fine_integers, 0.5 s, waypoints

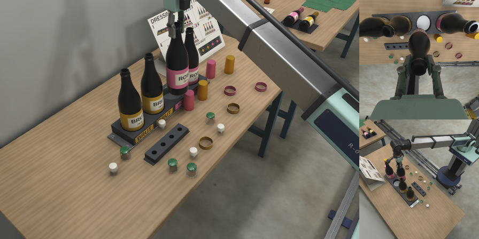R 886 -184 373, 0 0 -100, 0 -100 0, 35. Camera 263 581 911, 44 -56 -70, -78 -62 0
88593,-18449,37317,-31415,31,64,3478

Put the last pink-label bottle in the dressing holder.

94141,-21488,33225,-31398,287,67,2394
